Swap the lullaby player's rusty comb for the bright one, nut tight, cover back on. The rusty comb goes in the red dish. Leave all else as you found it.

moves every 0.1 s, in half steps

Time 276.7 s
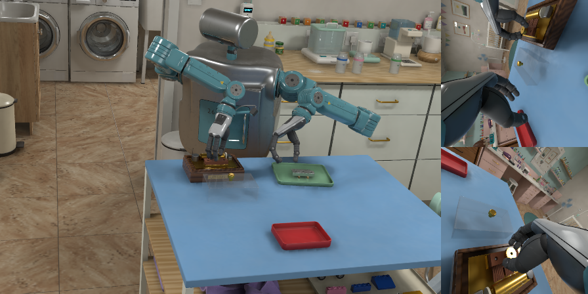C523 R516699699501600499441499419030t515524624i524569625m507569625e463628734 L572687675517582445596499528041t515481625i524425625m506425625e646672737

R497504504503554501500
hold
R501502502
hold
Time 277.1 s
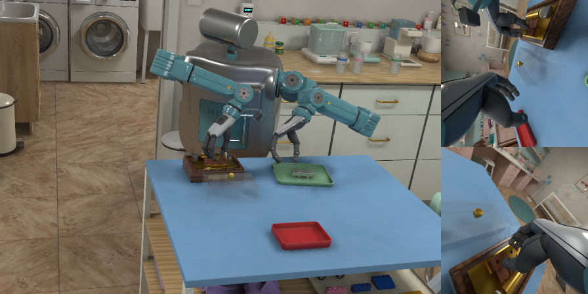C523 R516699699500600500424500436030t515524624i524569625m507569625e467634732 L572687675517582445596499528041t515481625i524425625m506425625e646671737

Rt500505500i500496500m500496500
hold
Rt500502500i500496500m500496500
Rt500499499i500496500m500496500
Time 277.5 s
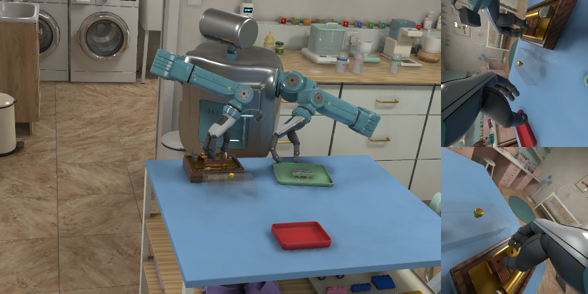C523 R516699699500600500424500435024t515527625i524565625m507566625e467634732 L572687675517582445596499528041t515481625i524425625m506425625e646671737

Ri500496500m500496500
Ri500496500m500500501
Ri500495500m500501500
Rt501502500i499500500m500498499
Rt501507499i499498499m500495498
hold
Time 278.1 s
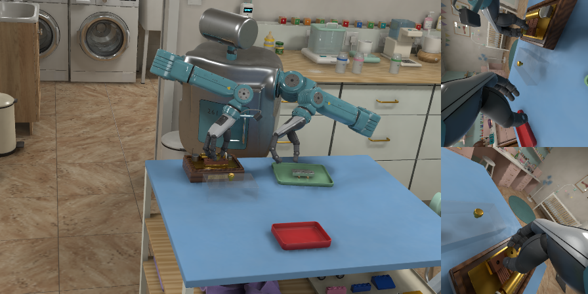C523 R516699699500600500424500435021t515526624i524562625m507563625e467634732 L572687675517582445596499528041t515481625i524425625m506425625e646671737

R500500500500482500500t501508499i499496499e479518495
R500500500500440500500t500509498i499495498m499495498e440538492
R500500500500402500500t500509498
R502500499500388500500t500511497i499494498m500495498
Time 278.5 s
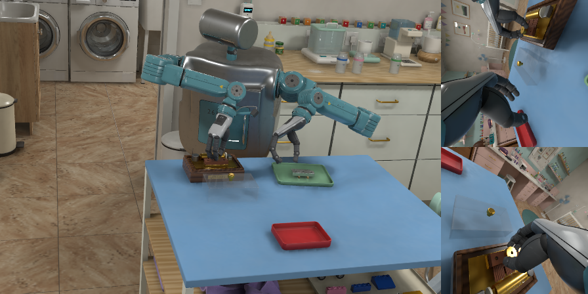C523 R516700699500600500455500411020t515527624i523561625m506562625e456639731 L572687675517582445596499528041t515481625i524425625m506425625e646672737

R503500501500384500500t500513497m500495498
R501500502500384500500t500514496i499493498m500494498
R501500502500388500500e411518529
R500500500500396500500
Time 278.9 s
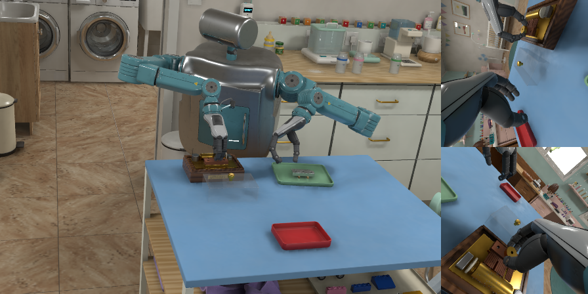C523 R516700700499600500536500407019t516528624i524561625m506562625e436642736 L572687675517582445596499528041t515481625i524425625m506425625e646672737

R500500500502404499500
R500500500502410499500
R499500498502414499500
R499500498502414499500
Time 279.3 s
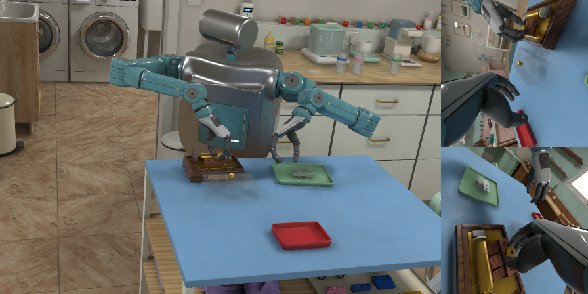C523 R516699700499600500587501450019t516528624i524561625m506562625e429647739 L572687675517582445596499528041t515481625i524425625m506425625e646672737

R499500498502408499500
R500500500502402499500t498513497
R500500500502394499500
R500500500503388501500
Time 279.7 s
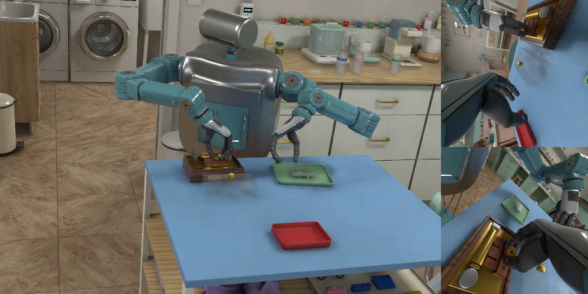C523 R516699700500600499598501519019t516528624i524561625m506562625e436657734 L572687675517582445596499528041t515481625i524425625m506425625e646672737

R499500498501384502500
R500500500501384502500e621486473
R500502500503384501500e628458483
R500500500501386502500
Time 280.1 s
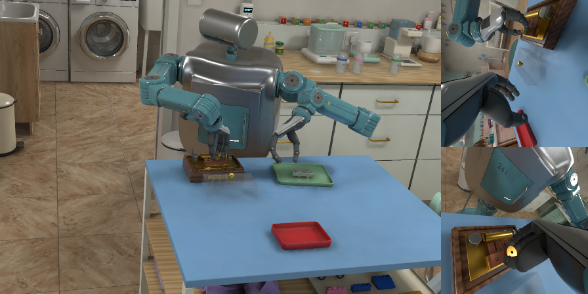C523 R516699700501600500551500586019t515528624i524561625m506563625e460655729 L572687675517582445596499528041t515481625i524425625m506425625e646672737

R500498500501422502500e590478502
R500500500501468502500
hold
Rt498511497i499494498
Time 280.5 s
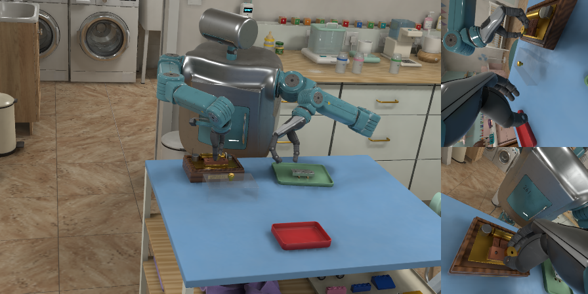C523 R515699700501600500518500598019t515528624i524561625m506563625e471653729 L572687675517582445596499528041t515481625i524425625m506425625e646672737

Rt498507498i499496499m500496499
Rt499503499i500498499m500498499
R502500499500504500500t501500500i500501500m500501500
R502500499500510500500t500499500i500501500
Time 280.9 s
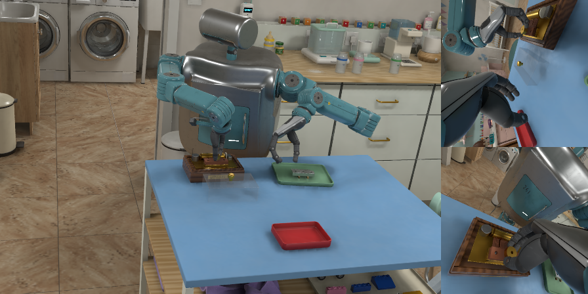C523 R516699700500600500519500598021t515527624i524562625m506563625e471653729 L572687675517582445596499528041t515481625i524425625m506425625e646672737

R500500500500518500500t500499500i500502500m500502500
R500500500500550500500t500498500i500502500m500502500
R502500499500586500500t500497500i500503500m500504500e402504504
R500500500500608500500t500497500i500503500m500503500
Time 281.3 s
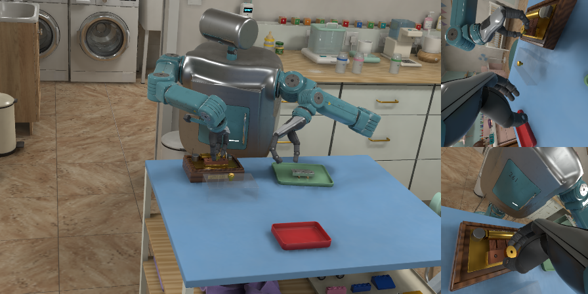C523 R516699700500600500553501585026t515524624i524565625m506566625e460653729 L572687675517582445596499528041t515481625i524425625m506425625e646672737

R500500500500614500500t500499500i500504500m500503500e377492523
R502498499499614498500t500501500
R500498500499612498500e405468534
R500498500500606496500
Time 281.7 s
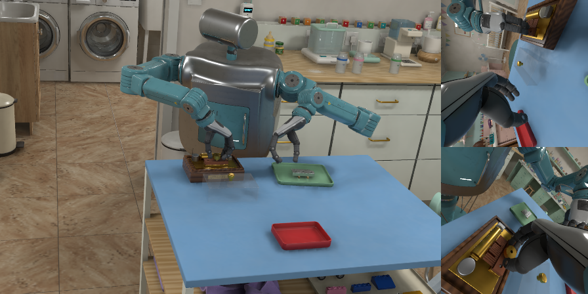C523 R516700700498600499598502519030t515524624i524569625m506569625e437649734 L572687675517582445596499528041t515481625i524425625m506425625e646672737

R502498499500598496500e454426534
R502498499499588498500e487400531
R500498500499576498500
R500500500499570498500
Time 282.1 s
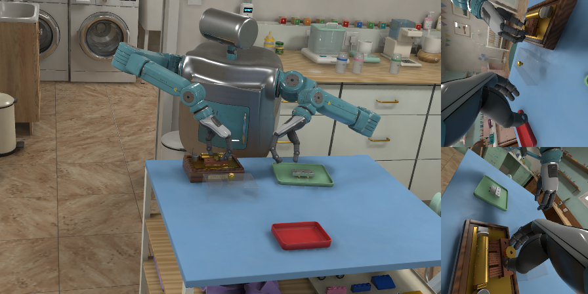C523 R516699700499600500589501455030t515524624i524569625m506569625e433632741 L572687675517582445596499528041t515481625i524425625m506425625e646671737

R498500501501568497500e529432517
R501500502502572499500e523474502
R500500500500580500500e515514486
R500498496497588499500
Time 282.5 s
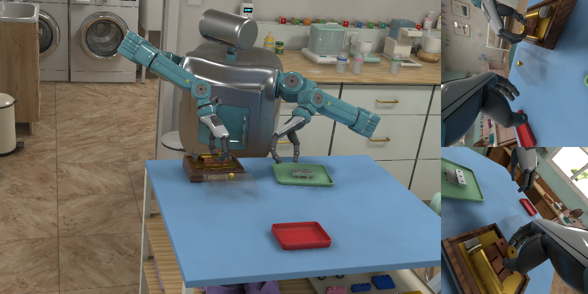C523 R516700700499600501554501416030t515524624i524569625m506569625e438625741 L572687675517582445596499528041t515481625i524425625m506425625e646672737

R500498496499598498500
R501498497500608500500e587482481
R499500498500614500500
R500500500498614501500e589528471
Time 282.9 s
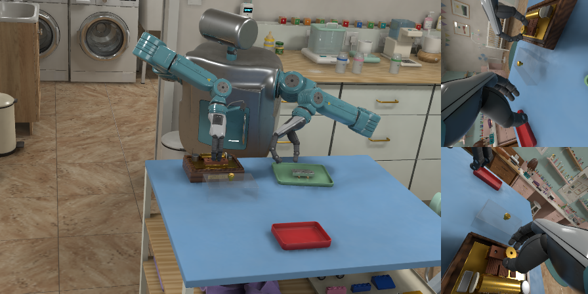C523 R516699699501600500481500402030t515524624i524569625m506569625e453623737 L572687675517582445596499528041t515481625i524425625m506425625e646672737

R500500500500614500500e572576462
R498502501501600502500e558592464
R498502505501558502500
R500504504503520501500
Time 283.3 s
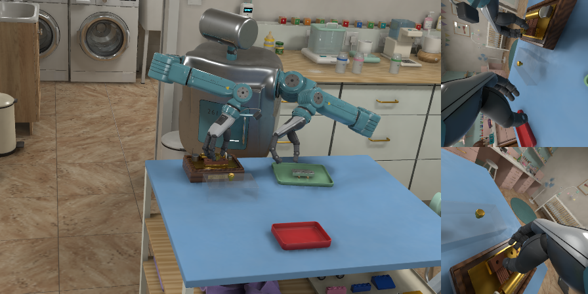C523 R516699699501600499425500434030t515524624i524569625m506569625e465638731 L572687675517582445596499528041t515481625i524425625m506425625e646672737

hold
R500502500501500502500
hold
Rt500504500i500496500m500496500
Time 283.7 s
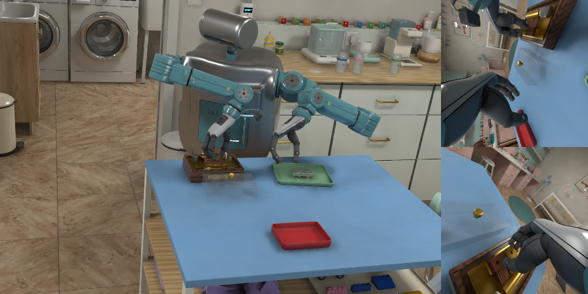C523 R516699699500600500424500436030t515524624i524569625m506569625e466638731 L572687675517582445596499528041t515481625i524425625m506425625e646672737

Rt500505500i500495500m500495500
Rt501500500i500495500m500495500
R500500500t500499500i500495500m500495500
Ri500495500m500495500
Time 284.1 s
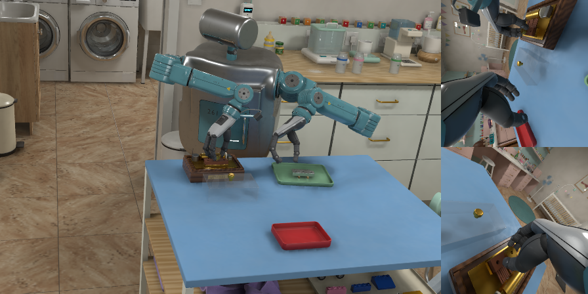C523 R516699699500600500424500435023t515525624i524563625m506564626e466638731 L572687675517582445596499528041t515481625i524425625m506425625e646672737

Ri500495500m500499500
Rt500503500i499499500m500498499
Rt501509498i499497499m500496498
Rt501513497i499495498m500494497
Ri499495498
R500500500500486500500i499494498m499493498e486508498
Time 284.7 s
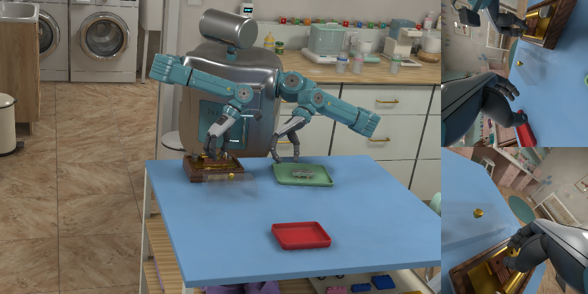C523 R516699699500600500424500435020t516527624i524560625m507562625e466638731 L572687675517582445596499528041t515481625i524425625m506425625e646672737

R500500500502444499500e450518498
R500500500502404499500
R501500502500388500500t500512497
R501500502500386500500t499514497i499494498m500493497
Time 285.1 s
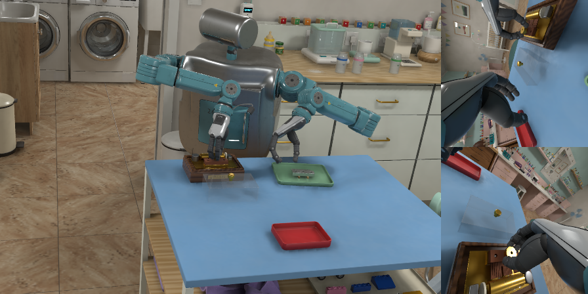C523 R516699699500600500472500404019t516527624i524560625m506561626e451640732 L572687675517582445596499528041t515481625i524425625m506425625e646671737

R501500502500384500500t499515496i498493498m500492497e402510527
R501500502500386500500t499516496i498492498
R500500500502396499500
R498500501501404497500i499492497
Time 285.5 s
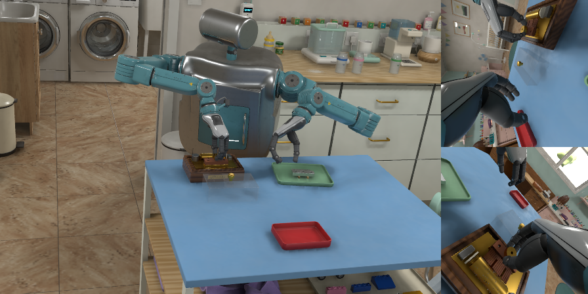C523 R516699700499600500551501414019t516527624i524560626m506562626e433643737 L572687675517582445596499528041t515481625i524425625m506425625e646672737

R498500501501408497500
R497500499502412499500
R499500498500414500500
R499500498500410500500
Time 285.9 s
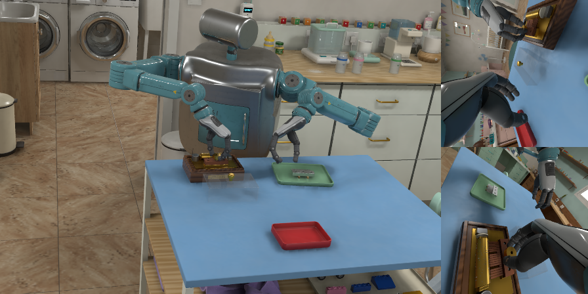C523 R516699700499600500593501463019t516527624i524560625m506562626e429650738 L572687675517582445596499528041t515481625i524425625m506425625e646672737

R497502499502404499500
R497502499503394501500t498515495
R497500499503388501500
R499500498503384501500
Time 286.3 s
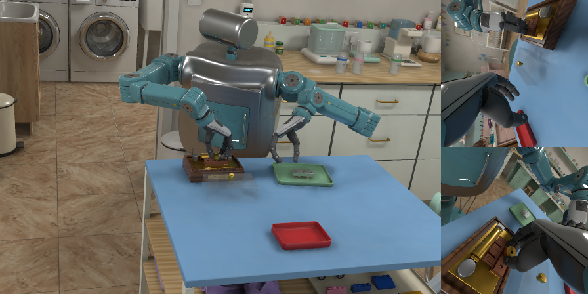C523 R516699700500600499593501537018t516528624i525561625m506562626e441659733 L572687675517582445596499528041t515481625i524425625m506425625e646672737

R500502500501384502500e618488472
R498502501501384502500e624462480
R497500499501386502500
R499498498501418502500
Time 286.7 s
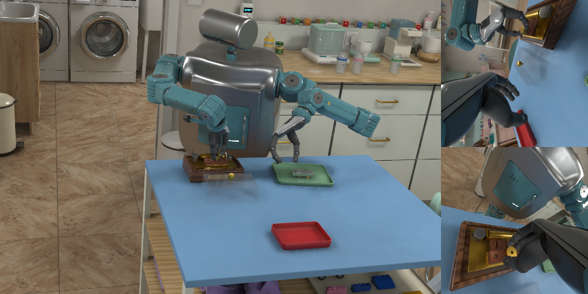C523 R516699700501600500533500594018t516528624i524561625m506562626e466654728 L572687675517582445596499528041t515481625i524425625m506425625e646672737

R500500500501464502500
R500500500
hold
Rt498513497i498493498
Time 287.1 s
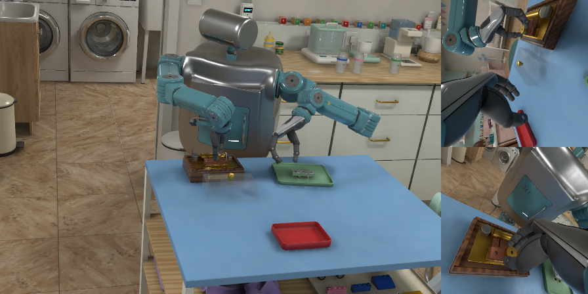C523 R516699700501600500518500598018t515527624i524560625m506562626e471654728 L572687675517582445596499528041t515481625i524425625m506425625e646672737

Rt499506499i499497499m500496499
R502500499498504501500t500499500i501500500m500501500
R502500499500510500500i500501500
R500500500500516500500t500499500i500502500m500502500e484496499
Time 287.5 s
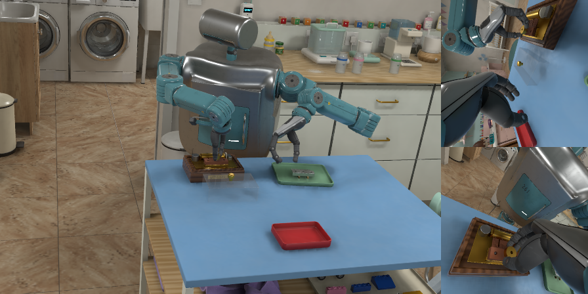C523 R516699700500600500521500598022t515526624i525562626m506563626e470654728 L572687675517582445596499528041t515481625i524425625m506425625e646672737

R500502500500546500500t500498500i500502500m500502500
R502500499500584500500t500496500i500504500m500504500e407504502
R499500498500606500500m500503500
R500500500499612498500t500499500i500505500m500504500e378498521
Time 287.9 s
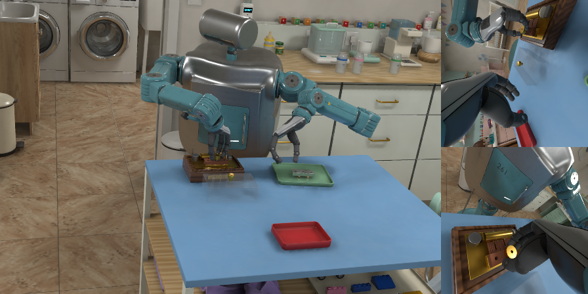C523 R516699700499600499567501574029t515522624i525566626m506567626e454655729 L572687675517582445596499528041t515481625i524425625m506425625e646672737

R503498501501614497500t500502500i499503500
R500498500501614497500i499502500m500502499e400472537
R500498500501606497500
R502498499498596496500e447436533
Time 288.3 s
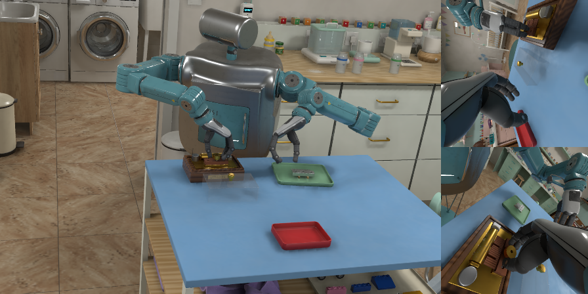C523 R516699700498600500600502502030t515524624i524569626m506569625e434649736 L572687675517582445596499528041t515481625i524425625m506425625e646671737

R502500499498588496500m501500500
R500498500499580498500e494418523
R500500500501574497500
R501500502502574499500e521444510
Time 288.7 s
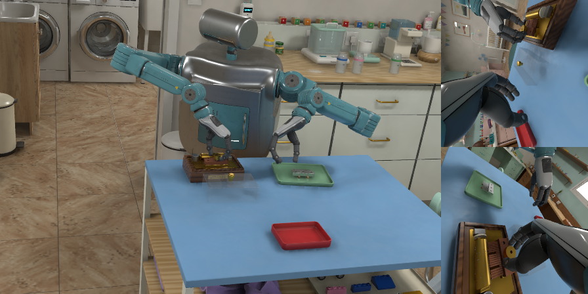C523 R516699699499600500583500445030t515524624i524569626m507570625e432633741 L572687675517582445596499528041t515481625i524425625m506425625e646672737

R501500502502580499500e519496493
R501500497499590498500e526520480
R500500496499600498500
R501498497500608500500
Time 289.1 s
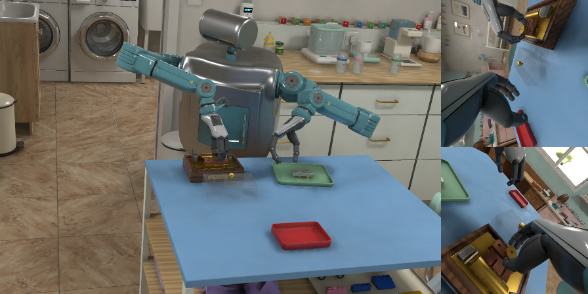C523 R516700699500600501533501406030t515524624i524569626m507570625e438632738 L572687675517582445596499528041t515481625i524425625m506425625e646672737

R499496498498612501500e596482477
R499500498498614501500
R499500498498614501500e593522476
R498502501501614502500e585556473
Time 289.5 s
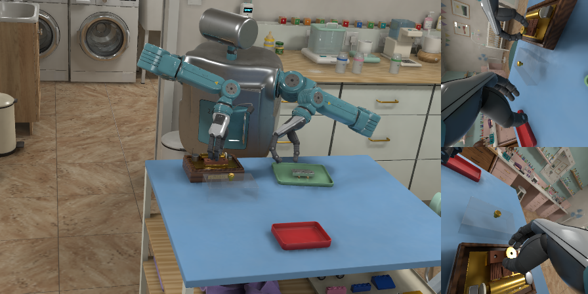C523 R516699699501600499453500412030t515524624i524569626m507570625e457632733 L572687675517582445596499528041t515481625i524425625m506425625e646672737

R499502503503584501500
R500500504501540502500
hold
hold
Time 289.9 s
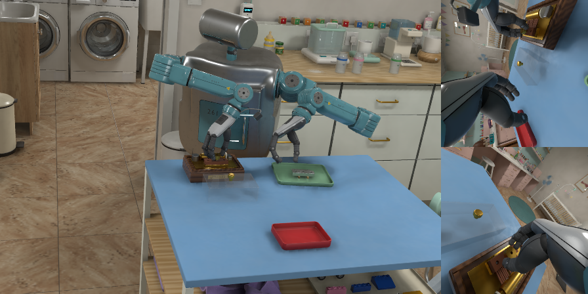C523 R516699699500600499424500436030t515524624i524569626m507570625e465638731 L572687675517582445596499528041t515481625i524425625m506425625e646672737

Ri500499500
Rt500504500i500494500m500495500
hold
Rt500504500i500494500m500495500
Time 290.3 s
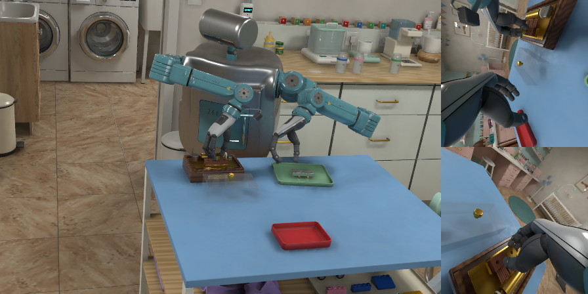C523 R516699699500600500424500435023t515526624i524564626m507565625e465638731 L572687675517582445596499528041t515481625i524425625m506425625e646672737

Rt500499500i500494500m500495500
Ri500499500m500495500
Rt500505499i500498499m499499499
Rt501513497i499496498m499498498
Rt501516496i499493497m499496497
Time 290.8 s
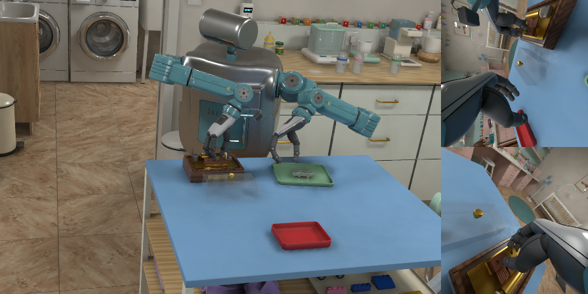C523 R516699699500600500424500435021t516527624i524562625m506564625e465638731 L572687675517582445596499528041t515481625i524425625m506425625e646672737

R500500500502472499500t501511497i499494498m500496498e477510498
R499500498502426499500m500495498e433518500
R499500498500394500500t500511498
R500500500500386500500t500512497
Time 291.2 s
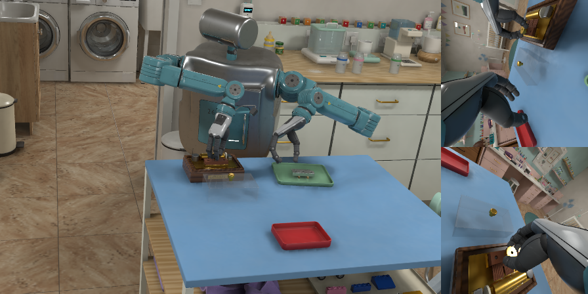C523 R516699699500600501460501408019t516527624i524561625m506563624e454640731 L572687675517582445596499528041t515481625i524425625m506425625e646672737

R500500500500384500500t499514496i499494498m500495498e396504525
R500500500500384500500t499516496i499493498m500494498
R500500500499388498500
R500500500501396497500
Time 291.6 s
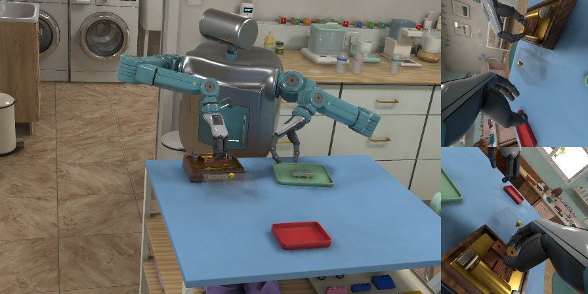C523 R516699700499600500542501409018t516528624i524560625m506563625e435643737 L572687675517582445596499528041t515481625i524425625m506425625e646672737

R499500498500404500500
R499500498500410500500
R499500498501412497500
R499500498501410497500
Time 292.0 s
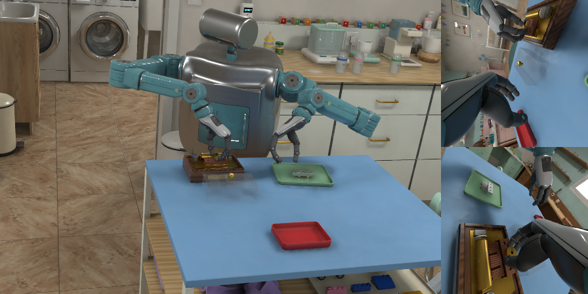C523 R516699700499600500590501456018t516528624i525561625m506563625e429649739 L572687675517582445596499528041t515481625i524425625m506425625e646672737

R499500498500406500500
R499502498500400500500
R501502497502392499500
R501500497503386501500
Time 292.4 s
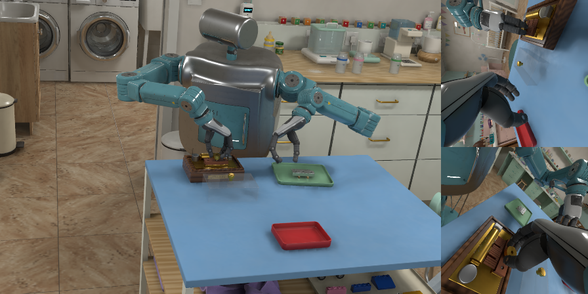C523 R516699700500600499596500527018t516529624i525561625m506563625e438658734 L572687675517582445596499528041t515481625i524425625m506425625e646672737

R501500497501384502500
R500502500501382502500e623474477
R500502500501382502500e628458487
R502500499501398502500e617460497
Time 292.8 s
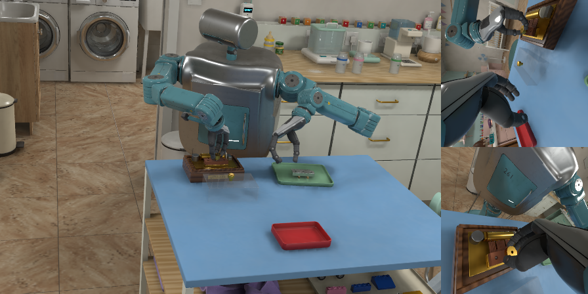C523 R515699700500600499543501590018t516529624i525561625m506564625e463655728 L572687675517582445596499528041t515481625i524425625m506425625e646672737

R502500499501440502500
R503500501
hold
R503500501500500500500
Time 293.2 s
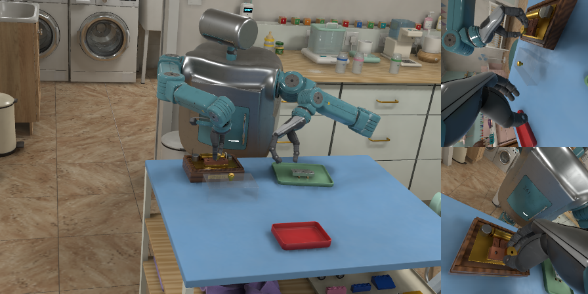C523 R515699700500600500518500598018t516529624i525561625m506563625e472652729 L572687675517582445596499528041t515481625i524425625m506425625e646672737

hold
Rt499509497i498495498m500495498
R503500501500504500500t500502500i500499500m500499500
R503500501500508500500t500499500i500501500m500501500
R502500499500514500500t500499500i500501500m500502500
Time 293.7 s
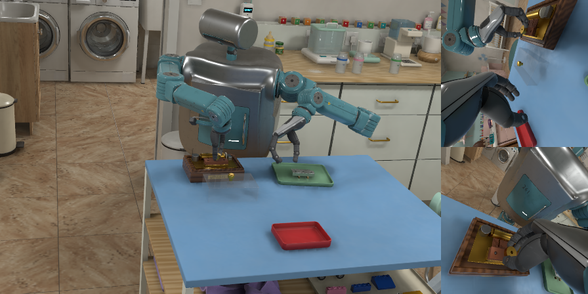C523 R516699700500600500520500598021t516527625i525562625m506564625e471652729 L572687675517582445596499528041t515481625i524425625m506425625e646672737

R502502499500528500500t500499500i500502500m500502500
R502502499500564500500t500498500i500502500m500503500e429498502
R500500500500598500500t500496500i500504500m500503500
R498498501500612500500t500497500i500503500e377492517
